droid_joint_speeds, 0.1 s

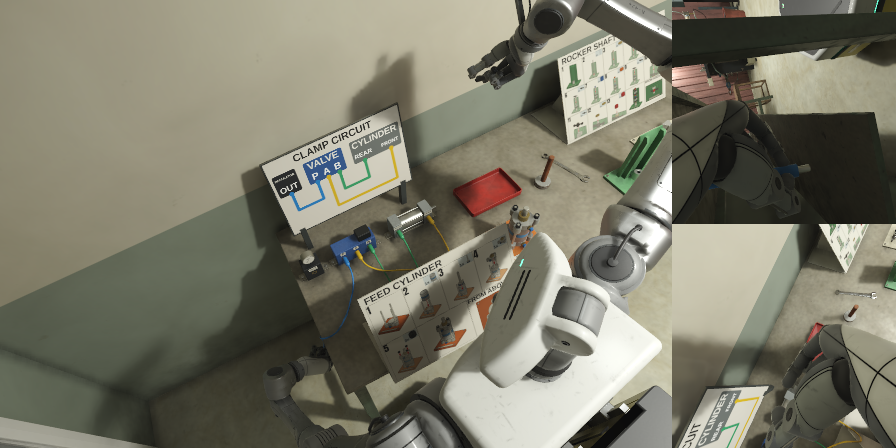R joints 97 99 -68 96 -74 86 -49, 565 -386 1342, 53 63 -58, 5 -70 -71, 12, tips 16 30 122, 18 71 123, 7 47 80, -11 43 71. L joints 16 22 -9 37 -89 76 -19, 544 238 596, 64 -54 -56, 71 69 15, 0, tips 18 -40 122, 20 -62 123, 7 -48 68, -11 -46 60. Torso joints 754. Base. Camera 23 256 1990, 54 -20 -82, -57 -81 -17

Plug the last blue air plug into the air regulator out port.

[0.01, -0.01, 0.00, -0.01, 0.00, 0.01, 0.00, 0.88, 0.000, 0.000, 0.000, 0.000, 0.000, 0.000, 0.000, 0.000, 0.000, 0.000, 0.000, 0.000, 0.03, 0.24, -0.07, 0.46, -0.27, 0.12, -0.05, 1.00, 0.000, 0.000, 0.000, 0.000, 0.000, 0.000, 0.000, 0.000, 0.000, 0.000, 0.000, 0.000, -0.005, 0.000, 0.000, 0.00]
